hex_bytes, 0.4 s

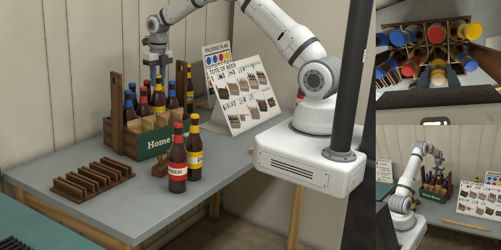R -106 485 1747, -1 100 0, 74 0 67, 31. Base. Camera 733, 1 35 94, 100 -2 0

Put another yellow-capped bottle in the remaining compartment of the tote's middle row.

7FC7FD995800800800FF3800800800
